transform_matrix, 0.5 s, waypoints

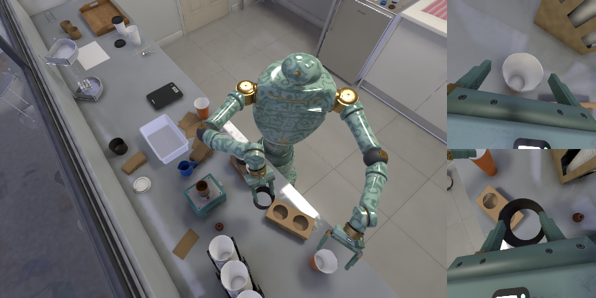R 579 -108 254, 48 30 -83, 52 -85 -1, 65. L 766 189 162, 67 -37 -64, -48 -88 0, 110. Base. Camera 898 -186 1199, -48 -12 -87, -15 99 -5
right matrix: 0.707 0.524 0.476 0.579 0.429 -0.852 0.299 -0.108 0.562 -0.007 -0.827 0.254; gripper: 0.065
left matrix: 0.562 -0.483 0.671 0.766 -0.308 -0.875 -0.373 0.189 0.768 0.003 -0.641 0.162; gripper: 0.110
base: 0.000 0.000 0.000

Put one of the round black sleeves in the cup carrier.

right matrix: 0.602 0.685 0.409 0.632 0.558 -0.728 0.399 -0.002 0.571 -0.012 -0.821 0.185; gripper: 0.066
left matrix: 0.562 -0.484 0.671 0.765 -0.307 -0.875 -0.374 0.189 0.768 0.004 -0.640 0.162
